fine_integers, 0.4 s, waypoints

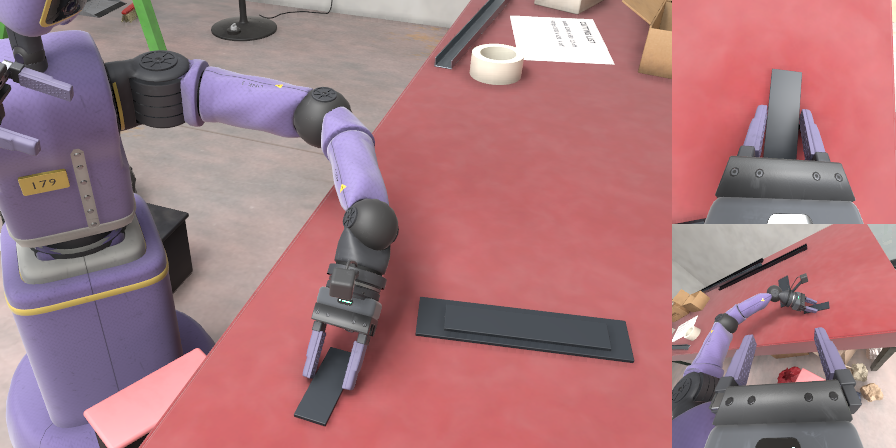R 359 4 912, 49 82 -29, 77 -56 -31, 68. L 562 234 634, 52 -52 -68, -71 -71 0, 38. Camera 1072 20 1240, -75 32 -58, 40 92 0
35882,386,91240,-19300,-7109,-11771,6800,56173,23444,63440,24294,-10085,10562,3762

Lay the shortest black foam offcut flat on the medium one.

35934,399,91221,-19288,-7106,-11779,6800,56192,23480,64459,24290,-10079,10530,3186
